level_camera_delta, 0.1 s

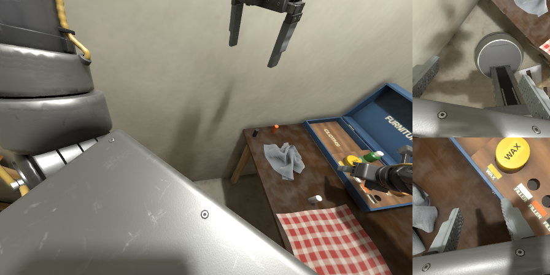R 534 486 188, 17 87 47, 94 0 -34, 54. L 101 136 333, 0 100 0, 58 0 -82, 110. Head 35 55. Camera 589, 0 82 57, 100 0 0

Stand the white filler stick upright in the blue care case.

R472501480500483500497 L500500500500500500500
